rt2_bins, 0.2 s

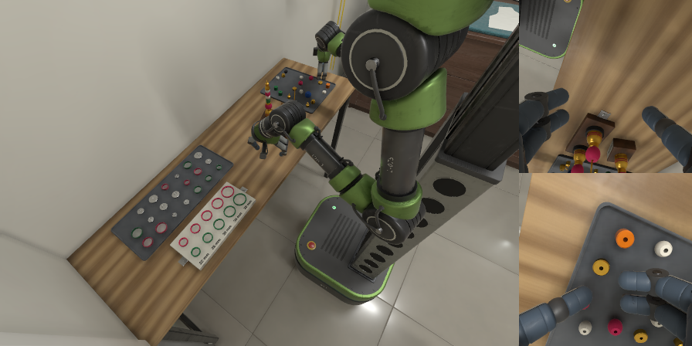R 450 -392 872, 0 1 -100, -47 89 0, 22, tips 0 -20 129, 12 19 130, -12 20 130. L 376 144 936, 10 -25 -96, 93 37 0, 71, tips 0 45 145, 12 -43 146, -12 -43 147. Base. Camera 29 603 1629, 38 -42 -82, -82 -57 -8

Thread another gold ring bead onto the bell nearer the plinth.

0 128 127 127 128 128 128 206 128 128 128 128 128 128 128 128 128 128 128 128 128 128 128 110 128 128 128 128 128 128 128 128 128 128 128 128
